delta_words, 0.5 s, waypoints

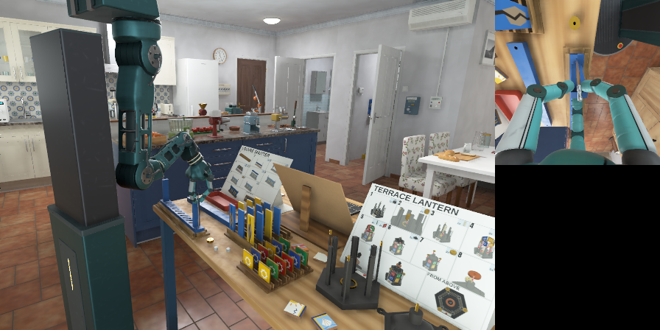R -195 434 1121, -8 100 4, -99 -7 -15, 16, tips 0 -15 152, 13 7 151, -16 9 152. Base. Camera 589, 0 25 97, 100 -2 0

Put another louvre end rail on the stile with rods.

R down 3 tipaway 0 close 15t500504499i498500499m506496497 B500500500
